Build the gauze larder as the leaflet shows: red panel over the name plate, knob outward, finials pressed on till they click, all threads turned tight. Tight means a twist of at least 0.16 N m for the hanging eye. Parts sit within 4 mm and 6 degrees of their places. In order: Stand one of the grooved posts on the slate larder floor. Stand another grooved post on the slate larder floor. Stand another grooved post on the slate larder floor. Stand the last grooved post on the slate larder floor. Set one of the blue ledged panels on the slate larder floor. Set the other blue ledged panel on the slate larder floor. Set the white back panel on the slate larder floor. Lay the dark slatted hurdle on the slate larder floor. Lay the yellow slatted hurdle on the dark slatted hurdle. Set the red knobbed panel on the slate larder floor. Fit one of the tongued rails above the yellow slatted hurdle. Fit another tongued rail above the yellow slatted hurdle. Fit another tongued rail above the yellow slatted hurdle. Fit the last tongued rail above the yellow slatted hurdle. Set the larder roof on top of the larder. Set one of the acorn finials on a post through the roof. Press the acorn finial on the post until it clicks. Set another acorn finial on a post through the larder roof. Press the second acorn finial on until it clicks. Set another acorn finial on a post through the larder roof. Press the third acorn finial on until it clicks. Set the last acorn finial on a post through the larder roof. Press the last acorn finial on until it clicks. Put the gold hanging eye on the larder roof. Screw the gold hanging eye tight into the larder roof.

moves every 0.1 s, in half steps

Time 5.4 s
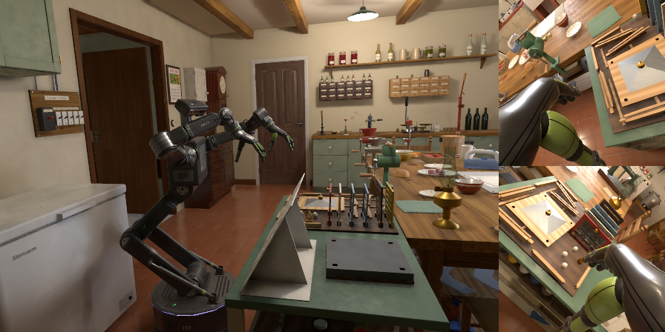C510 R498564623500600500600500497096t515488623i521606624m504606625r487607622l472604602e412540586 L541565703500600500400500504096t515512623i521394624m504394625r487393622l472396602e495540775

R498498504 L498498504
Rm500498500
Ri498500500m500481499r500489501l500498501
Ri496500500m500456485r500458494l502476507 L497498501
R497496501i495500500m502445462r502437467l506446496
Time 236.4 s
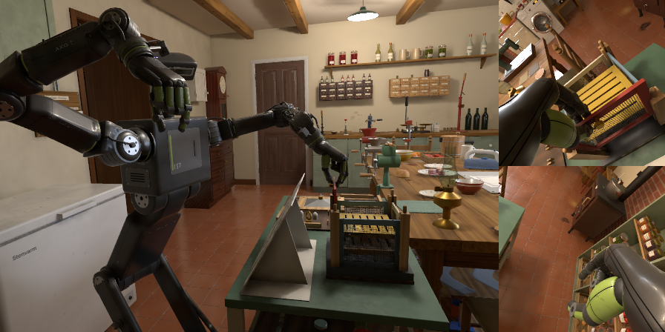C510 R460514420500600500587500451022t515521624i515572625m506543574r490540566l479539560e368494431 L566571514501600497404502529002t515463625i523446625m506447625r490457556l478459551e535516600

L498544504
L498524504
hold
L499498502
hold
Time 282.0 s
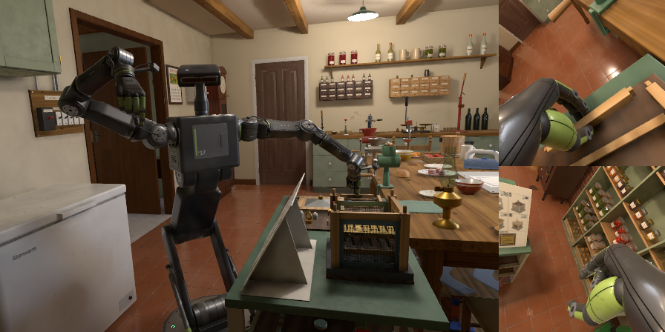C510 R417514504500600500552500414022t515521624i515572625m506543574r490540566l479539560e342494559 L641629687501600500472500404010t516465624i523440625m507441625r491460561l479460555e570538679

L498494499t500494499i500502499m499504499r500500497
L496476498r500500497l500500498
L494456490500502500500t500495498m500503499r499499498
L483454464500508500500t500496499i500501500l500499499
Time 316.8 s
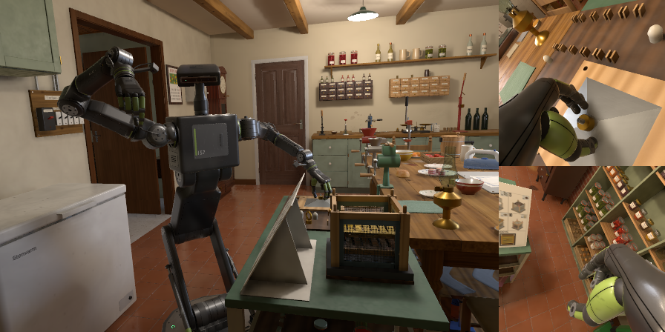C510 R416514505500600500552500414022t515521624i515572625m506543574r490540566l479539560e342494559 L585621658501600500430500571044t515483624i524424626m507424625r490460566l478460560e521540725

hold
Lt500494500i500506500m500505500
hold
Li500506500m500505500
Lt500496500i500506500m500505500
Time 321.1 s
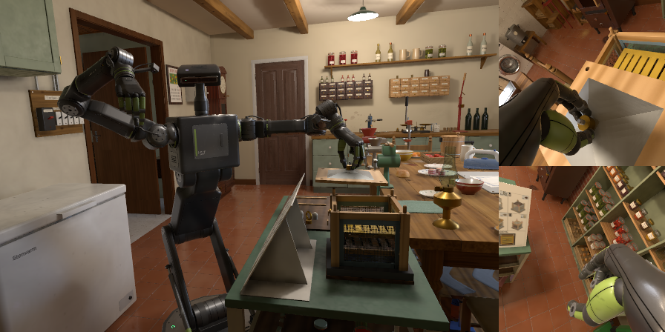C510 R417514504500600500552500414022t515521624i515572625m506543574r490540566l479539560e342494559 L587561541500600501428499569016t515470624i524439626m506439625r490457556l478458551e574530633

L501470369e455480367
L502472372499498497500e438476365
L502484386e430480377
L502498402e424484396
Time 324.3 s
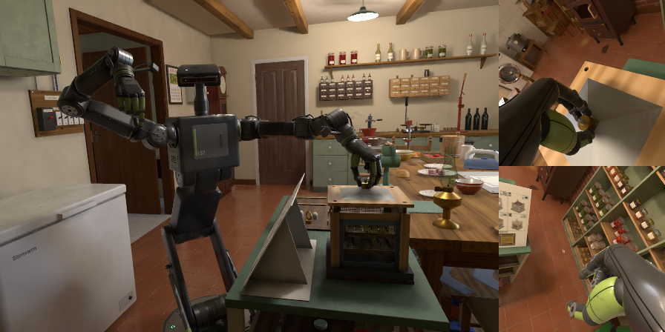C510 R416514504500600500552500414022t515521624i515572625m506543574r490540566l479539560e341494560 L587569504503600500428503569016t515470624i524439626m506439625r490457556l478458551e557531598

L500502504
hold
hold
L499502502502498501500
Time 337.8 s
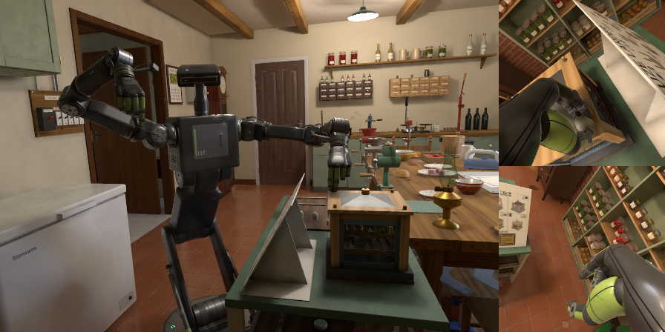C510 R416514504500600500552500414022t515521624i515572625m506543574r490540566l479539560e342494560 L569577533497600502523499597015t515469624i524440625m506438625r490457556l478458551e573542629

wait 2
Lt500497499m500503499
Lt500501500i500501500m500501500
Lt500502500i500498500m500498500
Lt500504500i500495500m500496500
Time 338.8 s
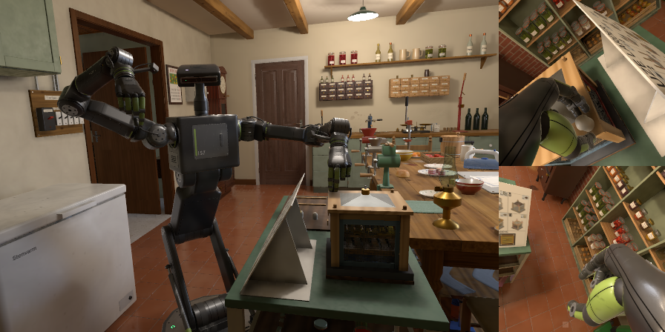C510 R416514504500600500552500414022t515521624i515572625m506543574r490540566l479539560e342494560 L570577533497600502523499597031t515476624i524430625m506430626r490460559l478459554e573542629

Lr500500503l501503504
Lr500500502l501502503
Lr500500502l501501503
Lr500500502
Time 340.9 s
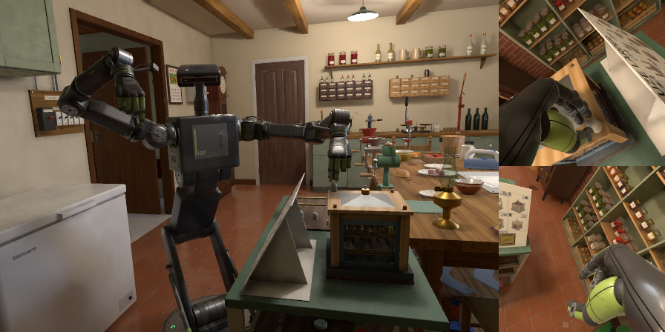C510 R416514504500600500552500414022t515521624i515572625m506543574r490540566l479539560e342494560 L570569534497600502523499597010t515467624i524441625m506443625r490460566l479461559e573539629

Lt500496500i500505500m500505500
L501506503t500496500i500505500m500505500
L501514503t500496500i499505500
L499520502t500496500
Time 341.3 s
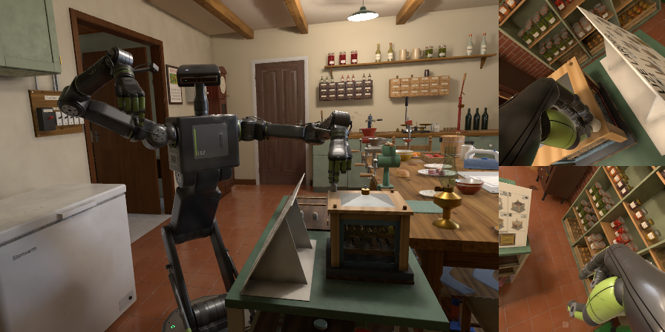C510 R416514504500600500552500414022t515521624i515572625m506543574r490540566l479539560e342494560 L570571534497600502523499597000t515462624i524448626m506450625r490460566l479461559e573540629

L499518502t500496500
L500524504t500496500i500501500
L500530504t500496499i500502499m501500500
L503532504t500493497i499504498m500501500r500500499l500500499
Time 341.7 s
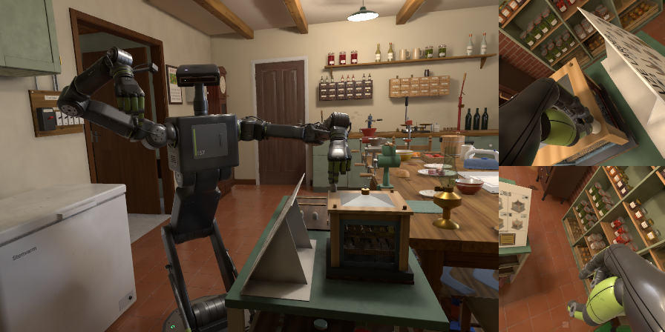C510 R416514504500600500552500414022t515521624i515572625m506543574r490540566l479539560e342494559 L570572533497600500523501597000t515461625i524450625m506452623r490460566l479461559e573541629

L502528505i499504499r500500498l500499498
L503512506t500492497i499504499m500501500
L502494505
L500480504r500499499
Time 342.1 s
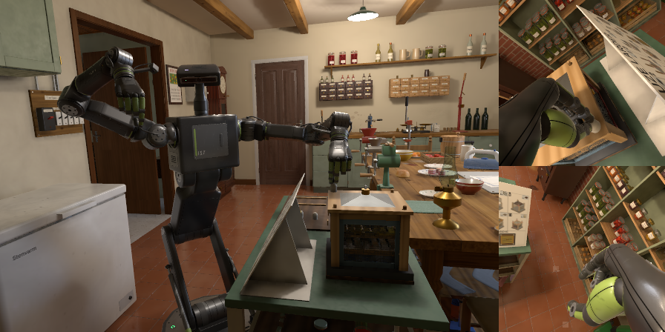C510 R417514504500600500552500414022t515521624i515572625m506543574r490540566l479539560e342494559 L570571534497600502523499597000t515459624i524451625m506452624r490460564l478460558e573541629

L500470504l501500499
L498476504t500492498
Lt501491497r500500499
Lt501490497i499504498m500503499l500500499
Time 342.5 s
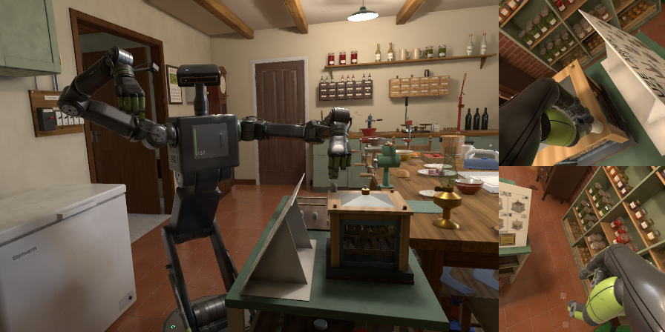C510 R416514504500600500552500414022t515521624i515572625m506543574r490540566l479539560e342494560 L570568534497600502523499597000t515459624i524451625m506452624r490459563l479460557e573539628

Lt501489496i498505498r500500499
Lt501488496m499504498r500500499l500500499
Li498506498r500500499l500500499
L508492511500496500500t501491496i499504498m499502498e503490511
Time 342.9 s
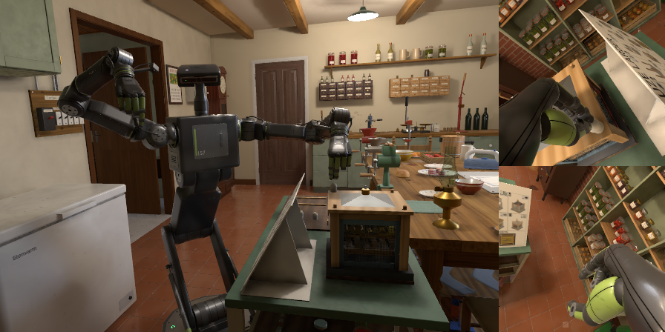C510 R416514504500600500552500414022t515521624i515572625m506543574r490540566l479539560e342494559 L570568534497600502523499597000t515458624i524450626m506452624r490459561l479460556e573539628

L520484526500488500500t500503499i501494500m501491501r500500502l500500501
L542490549498476499500t500517501i501484501m501485501r500501503
L565512573498464499500t499521501i500480500m501481501l500500503
L581530591500456500500i500483500m500483501r500500502l500500502
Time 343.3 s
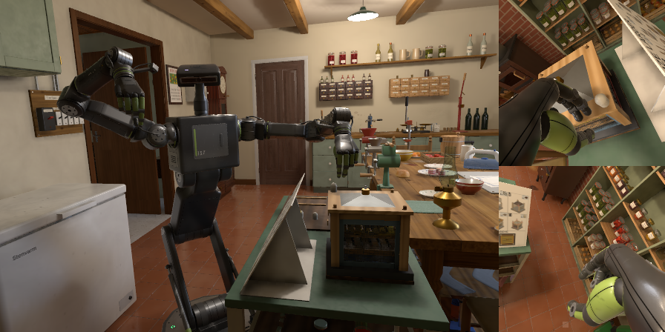C510 R416514504500600500552500414022t515521624i515572625m506543574r490540566l479539560e342494560 L581569545497600501502499600024t515474624i524434626m507435625r491460564l478460558e575538639

L585536595501454498500t500508500i499491499r500500502
L585536595501452498500l500500501
L585536595501452498500m500499500
L585536595499452497500l501501501
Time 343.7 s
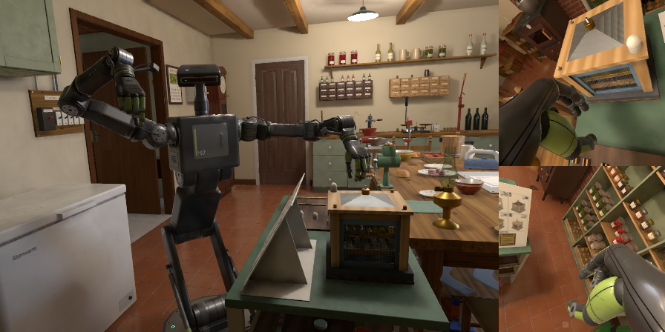C510 R417514504500600500552500414022t515521624i515572625m506543574r490540566l479539560e342494559 L597576563497600500471499596036t515478624i524428625m506428625r491460566l478460559e575539659

L585534595499450497500
L584534594501452498500
L584536594501452498500
L584536594501452498500
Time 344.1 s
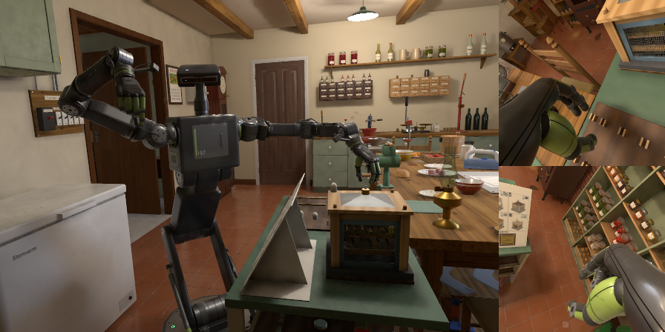C510 R417514504500600500552500414022t515521624i515572625m506543574r490540566l479539560e342494559 L618585585499600499436500577036t515479624i524428625m506428625r491460566l479461560e572538673

L585534595501452498500
L585534595501452498500
L584536594501450498500
L583542591501452498500
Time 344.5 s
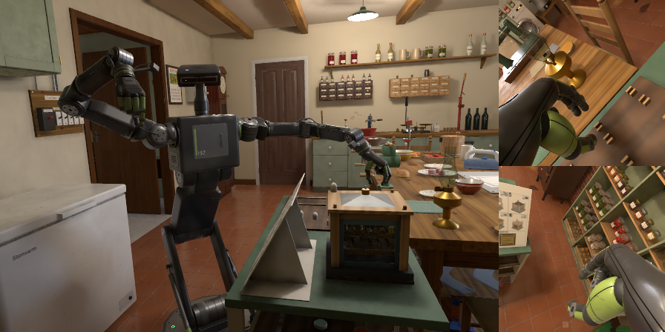C510 R417514504500600500552500414022t515521624i515572625m506543574r490540566l479539560e342494559 L637593605499600499413500548036t515479624i524428625m506428625r491460566l479461559e570537679

L579556585501456498500
L563572570501464498500e506512485
L543590548501474498500e510520473
L524588527501484498500
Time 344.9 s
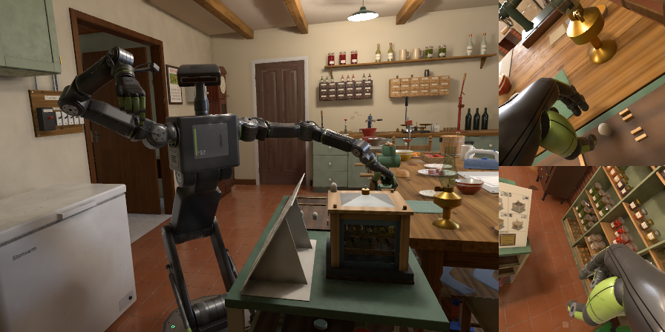C510 R417514504500600500552500414022t515521624i515572625m506543574r490540566l479539560e342494559 L649607618499600499404500528036t515478624i524428625m506428625r491460566l479461559e571539676

L508574511
L499544502
L496518498
hold
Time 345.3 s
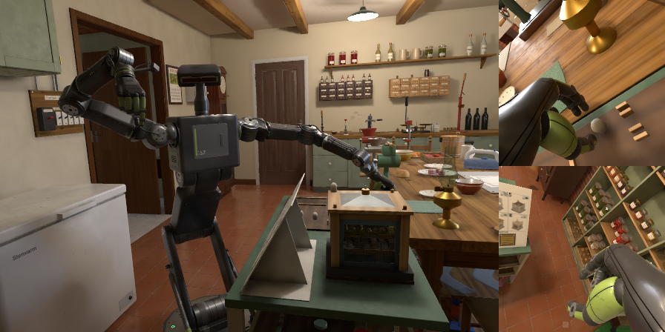C510 R417514504500600500552500414022t515521624i515572625m506543574r490540566l479539560e342494559 L650619619500600500403500525036t515478624i524428625m506428625r491460566l479461559e572543673

hold
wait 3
L498496499
L496496498
hold
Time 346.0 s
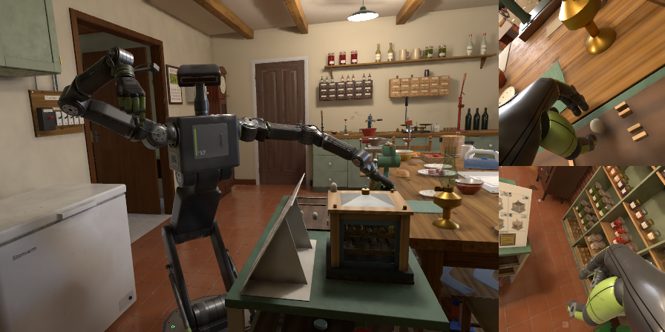C510 R417514504500600500552500414022t515521624i515572625m506543574r490540566l479539560e342494559 L650619619500600500403500525036t515478624i524428625m506428625r491460566l479461560e572543673

hold
hold
L500518500
L503540499498502499500
L502548496
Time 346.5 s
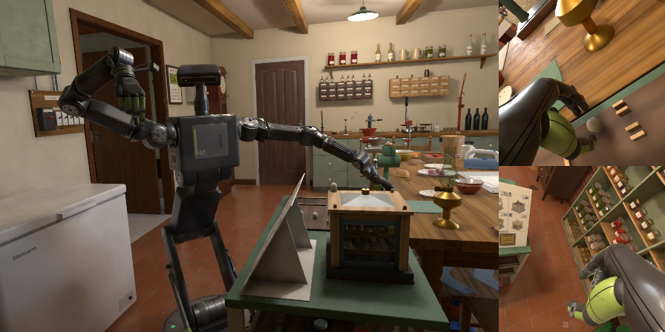C510 R417514504500600500552500414022t515521624i515572625m506543574r490540566l479539560e342494559 L650623619500600499403500526036t515478624i524428625m506428625r491460566l479461559e572545671

L500540500
L500522500
hold
hold
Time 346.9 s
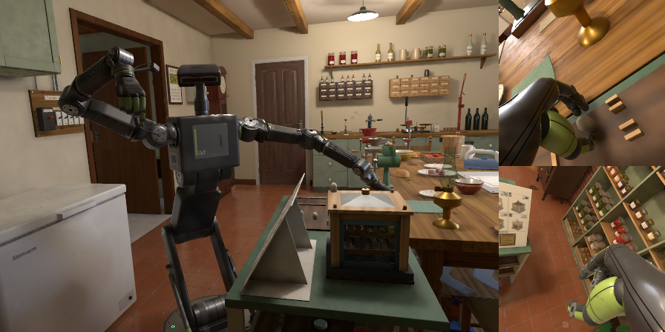C510 R417514504500600500552500414022t515521624i515572625m506543574r490540566l479539560e342494559 L650629619500600499403500526036t515478624i524428625m506428625r491460566l479461559e572548669

L497496501
Lt500494500i500505500m500506500
Lt500488500i500511500m500512500
Li500511500m500511500
Lt500497499i500501500m500502499
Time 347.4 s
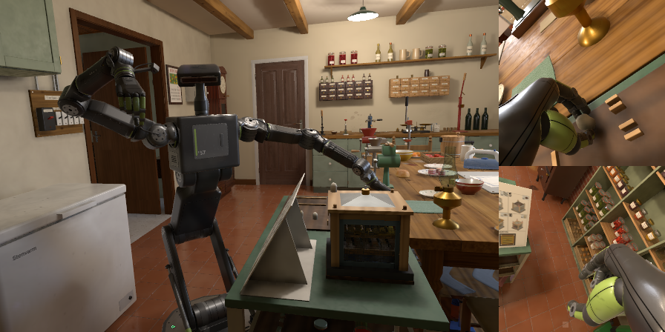C510 R417514504500600500552500414022t515521624i515572625m506543574r490540566l479539560e342494559 L650629619500600499403500526021t515471624i524435625m506436626r491460566l479461559e572548669

Lt500494498i500501499m500502498r499499498l500500498
Lt501490497i499503499m500504498r500500497
Ll501500497
Li499505499r500500497
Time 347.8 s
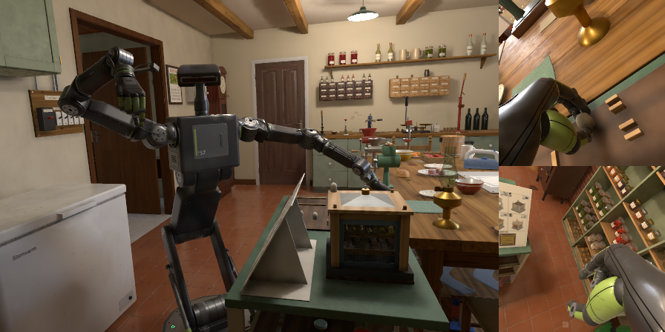C510 R417514504500600500552500414022t515521624i515572625m506543574r490540566l479539560e342494559 L650629619500600499403500526015t515467624i523436625m506438625r490460564l479461557e572548669

Lt501492498m500505499r500500497l501500497
Lm500505498r500500497
Lt501491498r500500497l500500498
L497492501i500505499r500500497l500500498
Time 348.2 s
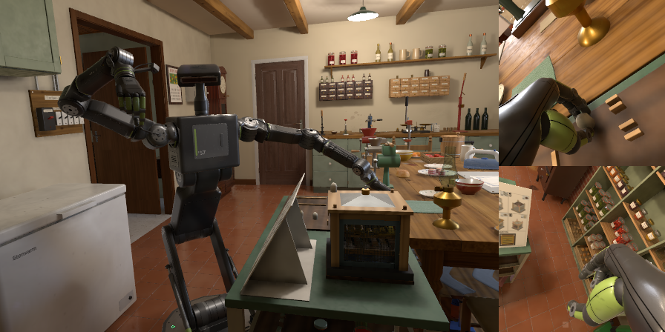C510 R417514504500600500552500414022t515521624i515572625m506543574r490540566l479539560e342494559 L650629619500600499403500526015t515467624i523437625m507438625r491460560l479461554e572548669

L498474499
L496454495
L490438481500502500500r499499498l500499499
L482428461500506500500
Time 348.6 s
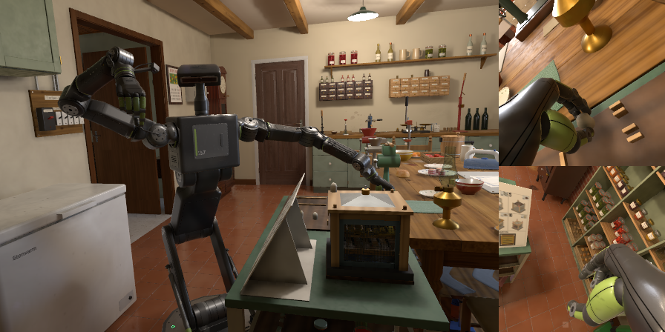C510 R417514504500600500552500414022t515521624i515572625m506543574r490540566l479539560e342494559 L650621617500600499404501526015t515467624i524437625m507438625r491460558l479461553e572545671

L476418439500508500500
L470408428502510501500r500498499l500499499
L468402424502510501500
L466400423500510500500e510480476
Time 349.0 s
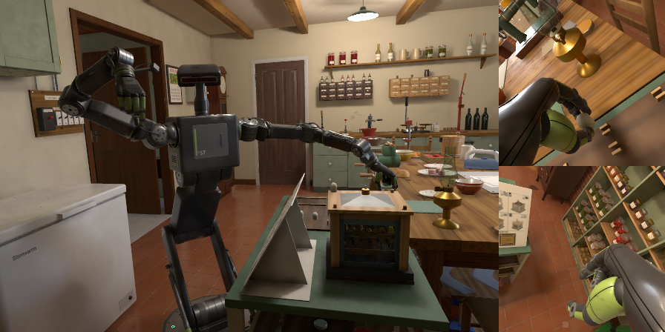C510 R417514504500600500552500414022t515521624i515572625m506543574r490540566l479539560e342494559 L644602603500600500406500533015t515467624i524437625m507438625r490458556l478459551e573541670

L466402423500510500500
L468400424500510500500r499499499l500499500
L470402425500510500500
L468402424500510500500
